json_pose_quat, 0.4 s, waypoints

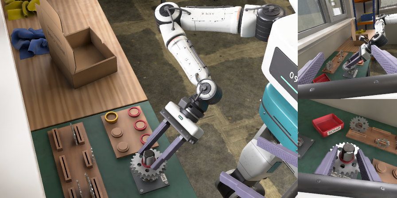R 517 -99 94, 79 14 -59, 18 -98 0, 52. L 398 145 329, 35 -93 -14, -94 -35 -4, 128. Camera 819 542 1099, -29 -62 -73, -91 42 0
{"right": {"position": [0.517, -0.099, 0.094], "rotation": [0.039, -0.889, -0.081, -0.450], "gripper": 0.052}, "left": {"position": [0.398, 0.145, 0.329], "rotation": [0.361, 0.612, -0.443, 0.546], "gripper": 0.128}}

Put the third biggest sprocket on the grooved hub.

{"right": {"position": [0.559, -0.095, 0.122], "rotation": [0.024, -0.904, -0.046, -0.425], "gripper": 0.092}}
